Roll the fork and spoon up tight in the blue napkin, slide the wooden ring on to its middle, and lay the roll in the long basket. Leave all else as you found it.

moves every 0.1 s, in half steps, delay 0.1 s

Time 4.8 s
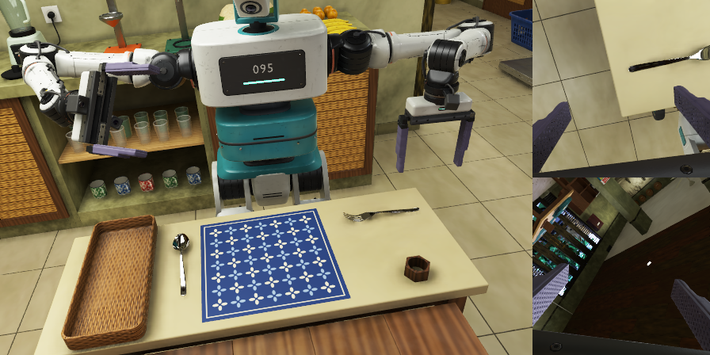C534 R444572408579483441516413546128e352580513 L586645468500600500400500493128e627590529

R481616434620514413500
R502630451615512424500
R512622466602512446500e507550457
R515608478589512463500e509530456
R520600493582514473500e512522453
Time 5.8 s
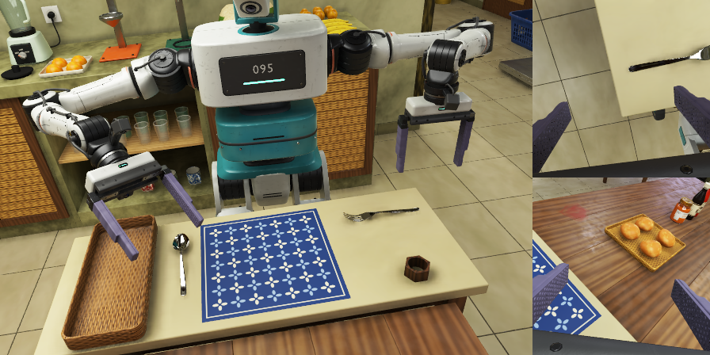C534 R448630396557557441430497428128e358601488 L586645468500600500400500493128e627589529

R515556558562520508500e523490449
R506548561558520513500e524488451
R497538559552518517500e522484457
R489530558546518521500e524480458
R483520553539520522500e521478465
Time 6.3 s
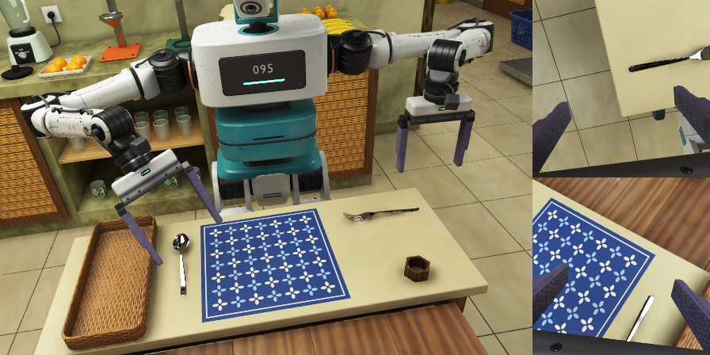C534 R450643412541587472417523449128e364597475 L586645468500600500400500493128e627590529

R476512549533520524500e519474469
R474506543529518525500e521474470
R473500539523516524500e519478473
R472496532518516525500e517478479 Le500500500
R474496528515514521500e513480484
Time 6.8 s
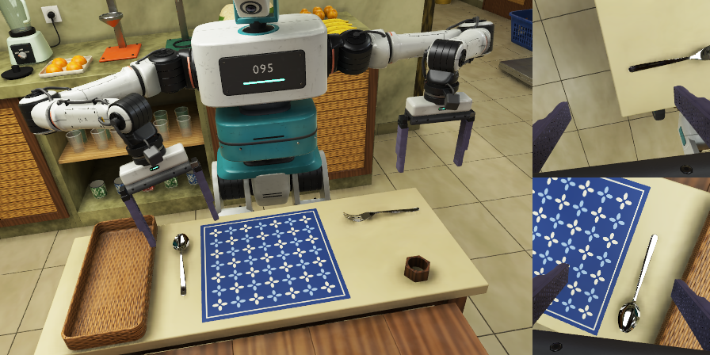C534 R444645425516598491405513471128e370591468 L586645468500600500400500493128e627590529

R477494521512512518500e515482484
R480494518509508515500e511484489
R486494514506506511500
R491494507503504508500
R494498504502502505500
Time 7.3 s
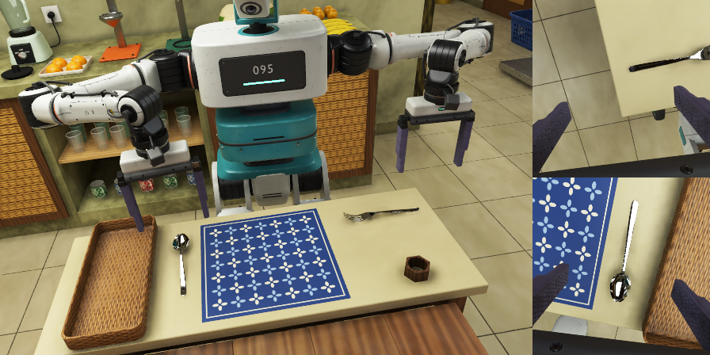C534 R438643430501600499402501480128e372587466 L586645468500600500400500493128e627590529

hold
hold
hold
L498500499
L489502500500498504500
L478504500500496511500
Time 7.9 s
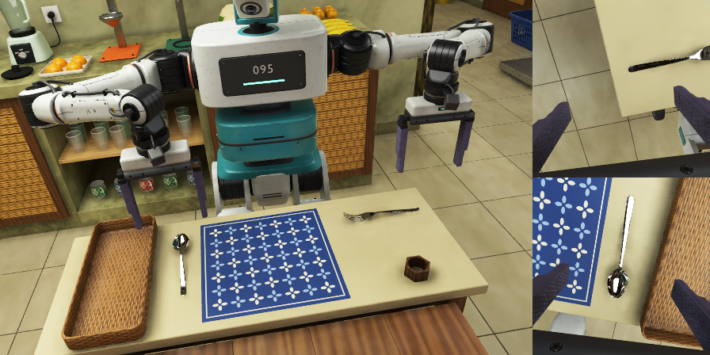C534 R438643430500600500402500481128e372587465 L585645468500600500400500493128e627590529

L466506499500494515500
L451504498501492520500
L439504497500488526500
L427500499502484531500
L416494498505480536500
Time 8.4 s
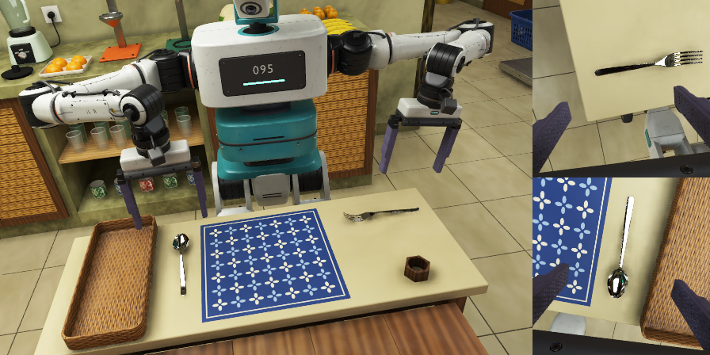C534 R438643430500600500402500481128e372587465 L570646467478597500404478482128e627590529

L407488495507478542500
L401480494511472548500
L396468490514466551500
L396454486519462553500
L397440478524458557500
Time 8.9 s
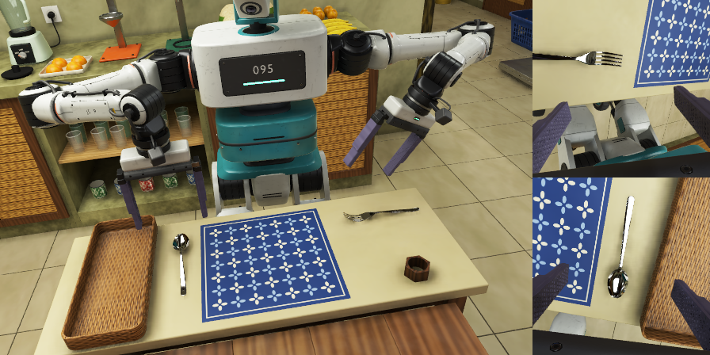C534 R438643430500600500402500481128e372587465 L543639465438578497432444453128e627591528

L406430466529452561500
L419422454537448563500
L438418440544444563500
L457420426549440565500
L480426412554436565500
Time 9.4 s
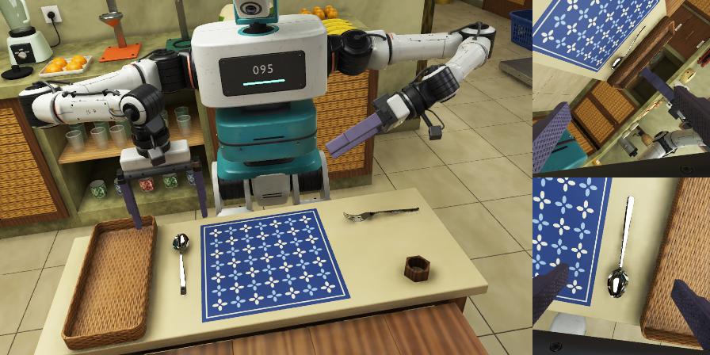C534 R438643430500600500402500481128e372587465 L524620452411541481493445416128e627592527

L504440400560434565500
L527456390564432565500
L548476386567432564500
L564496390570432563500e501504492
L576518397570432561500
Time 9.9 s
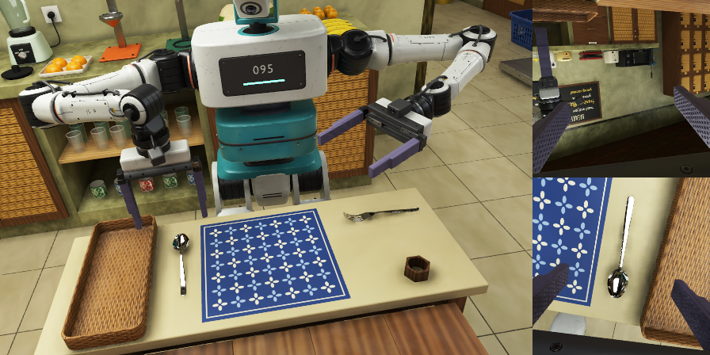C534 R438643430500600500402500481128e372587465 L530608424422511439562517424128e627593526

L580532409567434559500
L578544426568436556500
L572558445570438552500
L561562466566442546500
L546562486563446543500e498498462
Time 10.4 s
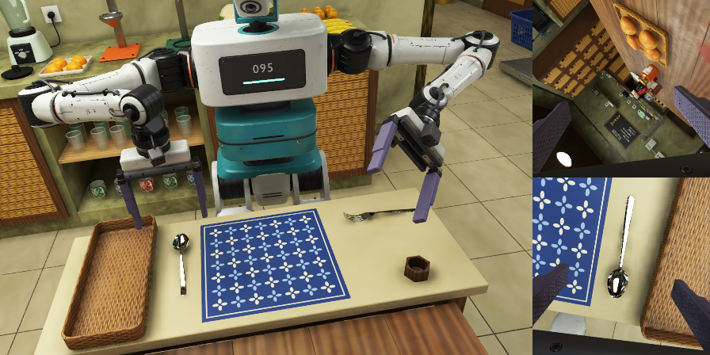C534 R438643430500600500402500481128e372587465 L551620404460528413559581499128e626595521

Re502502501 L532564506562450538500e495480459
L520562525561454531500e495482459
L508560544561460525500
L499556560559464520500
L495546571557468514500
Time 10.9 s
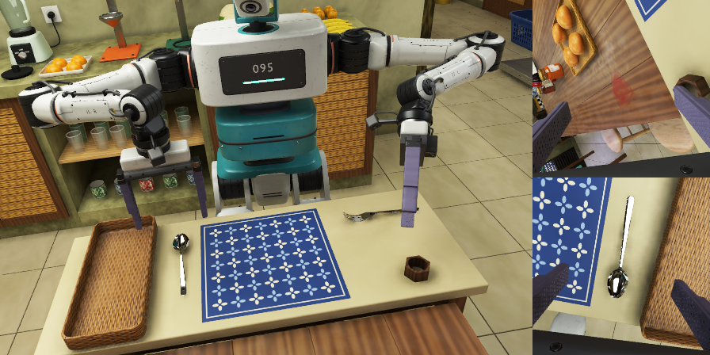C534 R438643430500600500402500481128e372587465 L556638412482570431514571569128e624592509

L493540581555472509500
L493530586552476506500
L494522588549480502500
L498512585544484498500
L499504582539486494500
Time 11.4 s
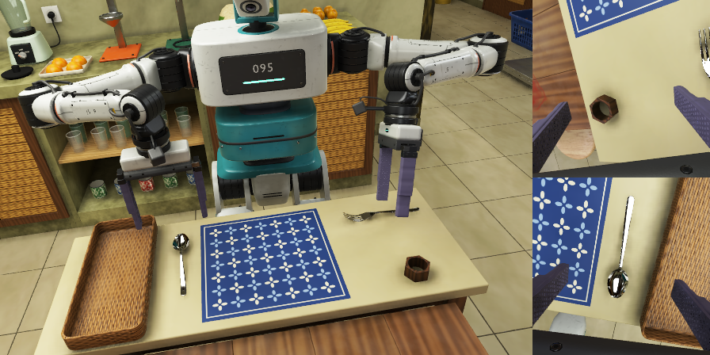C534 R438643430500600500402500481128e372587465 L554645436490594468492532595128e622591501

L502500576535490493500
L503496566531492493500
L505492556526494493500
L506492548523496492500
L504492538516498493500
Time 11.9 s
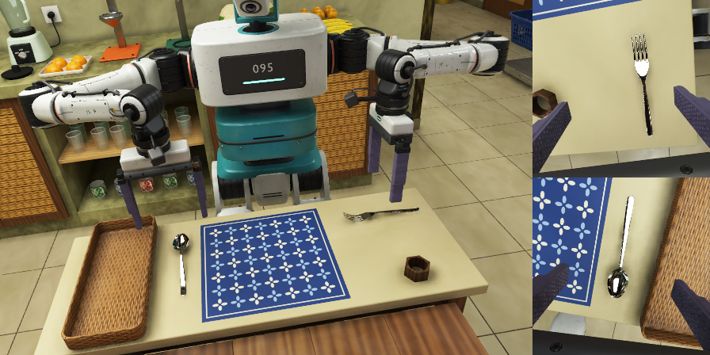C534 R438643430500600500402500481128e372587465 L555644452497600492486507599128e621589497

L505494526510498496500
L502496516508500497500
L501498507
hold
hold
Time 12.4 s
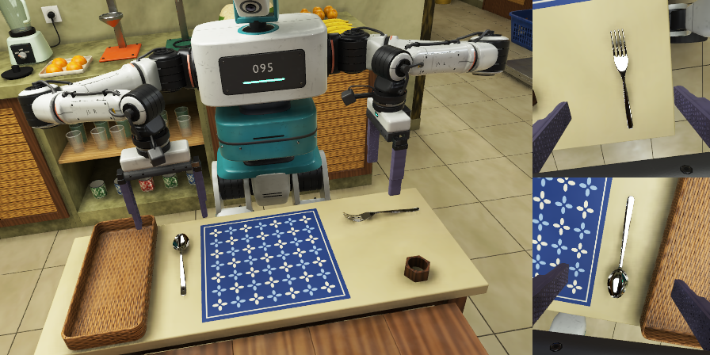C534 R438643430500600500402500481128e372587465 L556643458500600500486500599128e620588495

R500514500500502500460 L500514500500500500460
R499530502500502500460 L499530502500502500460
R499544502501502498460 L498544504500504500460e505508509
R499552502 L501552503500504500460
R499556502500502500460 L501556503500502500460
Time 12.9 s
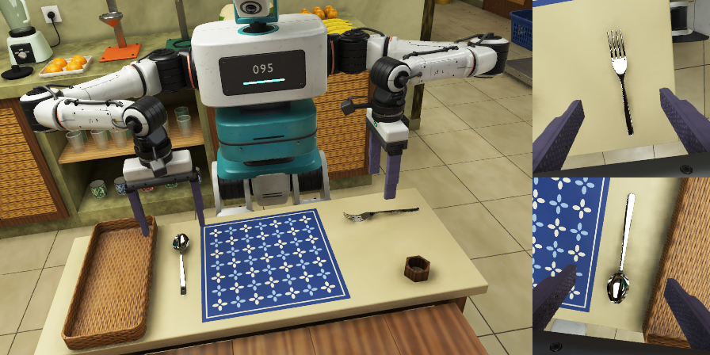C534 R437652430500600500402501482088e371591466 L556652458500600500488500599075e620590496

R500554500500502500460 L500556504499502502460
R500552500500500500460 L499552502499502502469
R500546500500500500460 L500546500
R500528500e500504500 L500528500
R500508500498500499460
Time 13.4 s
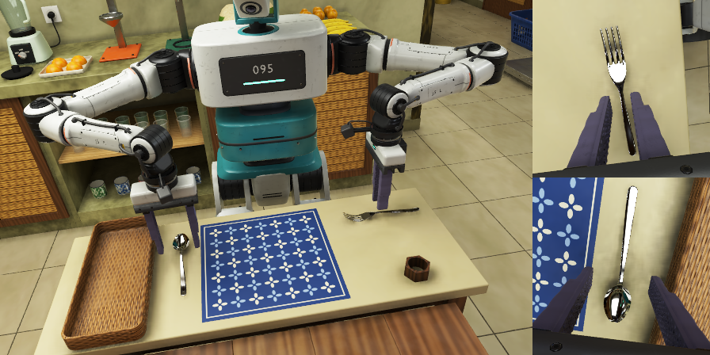C534 R437665430500600501401500483048e371596466 L556665459500600500489500599024e621595497

R500498500498500499476
hold
hold
hold
hold
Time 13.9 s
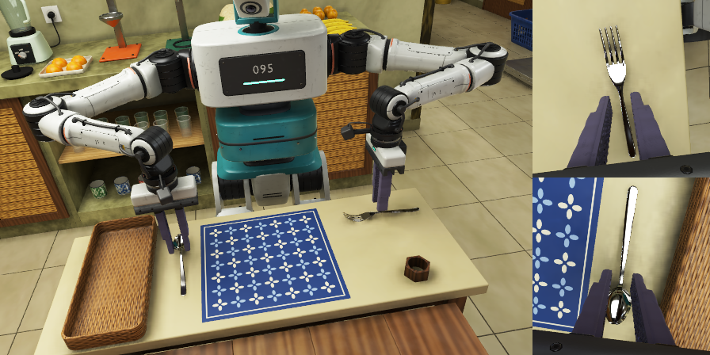C534 R437664430500600500401500483024e371595467 L556665459499600500489500599024e621595497

hold
R500518500 L500518500
R500534500 L500534500500498500500
R500536500 L500536500
R500530500 L500530500
R502522501 L499522502
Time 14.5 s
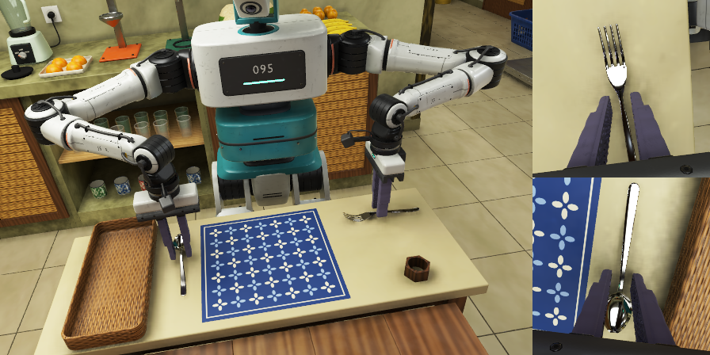C534 R437670430500600500401500483024e371597467 L556670459500600500488500599024e621597497

R500514500 L500514500
hold
R500508500 L500508500
hold
hold
R500496500 L500502500
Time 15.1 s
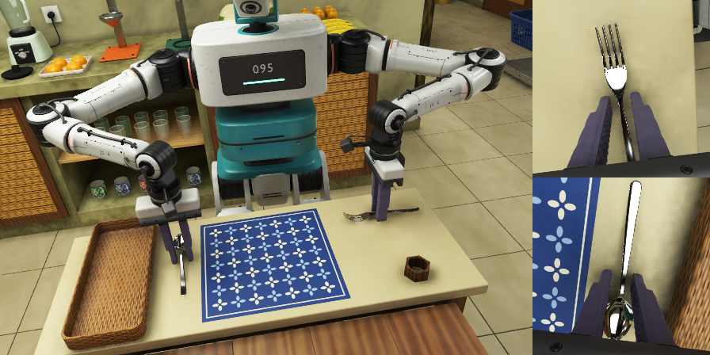C534 R438673430500600500401500483024e372599466 L556673459500600500488500599024e620598497

R500486500500498500475 L500496500500500500476
R500486500 L500494500
hold
hold
hold
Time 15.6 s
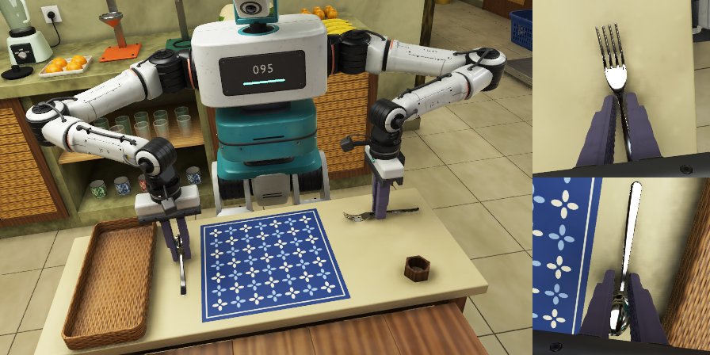C534 R438671430500600500402500482006e372598466 L556672459500600500488500599006e620598497

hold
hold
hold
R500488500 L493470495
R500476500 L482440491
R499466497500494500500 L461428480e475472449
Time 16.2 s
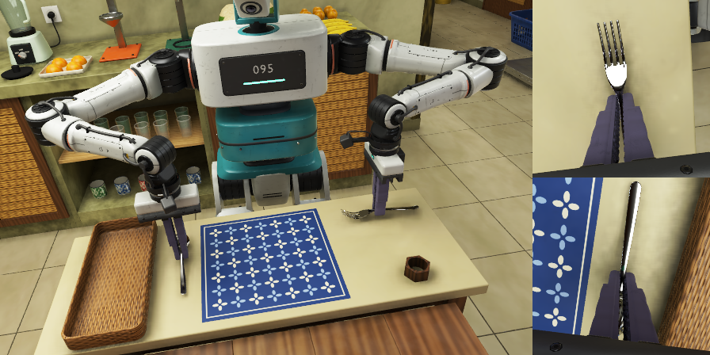C534 R438669430500600500402500482006e371598466 L555667458500600500488500599006e620597497

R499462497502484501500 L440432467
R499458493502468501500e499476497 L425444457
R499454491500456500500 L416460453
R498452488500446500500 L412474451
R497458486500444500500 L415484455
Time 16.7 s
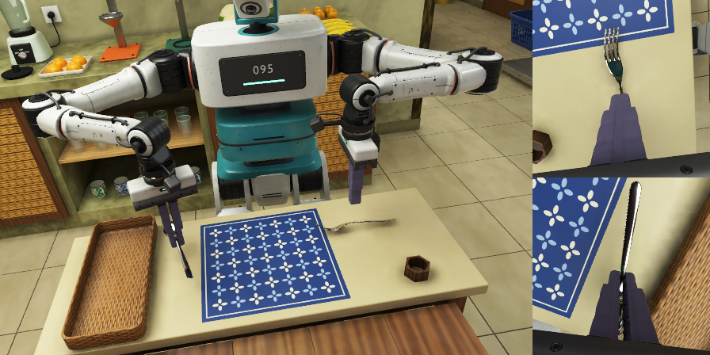C534 R437656428500600500413500450006e372592466 L534652446500600501488500599000e604590472

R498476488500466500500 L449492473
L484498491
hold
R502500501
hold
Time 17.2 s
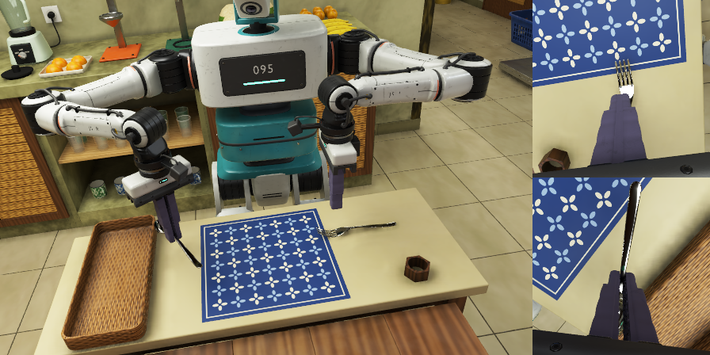C534 R437653427500600500421500438006e372591465 L527651443500600500488500599000e598590467

R497500490500486500500 L509504504500500500524
R495500465500454500500 L530514510500498500500
R493502443500424500500 L546528514500496500500
R491506436500408500500 L547542512500494500500
R491512442497404501500 L535546510
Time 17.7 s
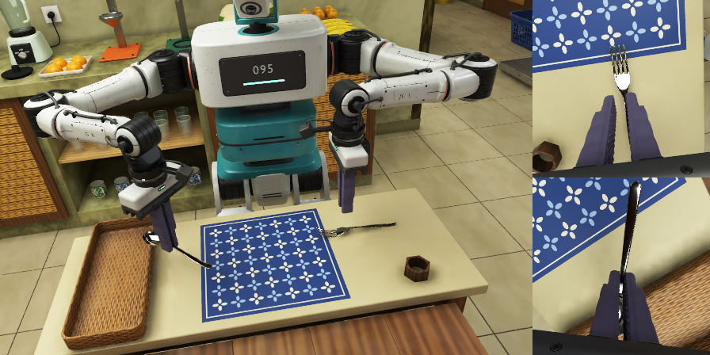C534 R436654417500600501462501408006e376592461 L535656445500600500485500599024e605593473

R493522458497408501500e514500486 L519546508
R495524474498426499500 L509538504
R499512487498460499500 L504520502
hold
R500500500
